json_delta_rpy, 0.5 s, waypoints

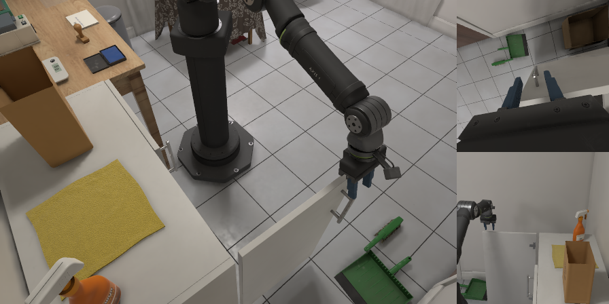R 654 559 802, 20 20 -96, 71 -71 0, 46. Camera 1087 315 1490, -59 -13 -80, -16 99 -4

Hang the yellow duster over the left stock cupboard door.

{"arm": {"position": {"x": 13.4, "y": -76.8, "z": 58.9}, "rotation": {"roll": -1.9, "pitch": 1.9, "yaw": 0.5}}}
